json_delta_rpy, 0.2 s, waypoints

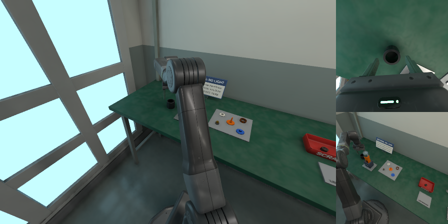R 539 426 76, 0 0 -100, 54 -84 0, 76. Base. Camera -95 49 512, 67 43 -60, 54 -84 0

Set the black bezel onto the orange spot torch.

{"arm": {"position": {"x": -0.3, "y": 0.3, "z": -2.5}, "rotation": {"roll": 0.0, "pitch": -0.1, "yaw": 0.3}}}
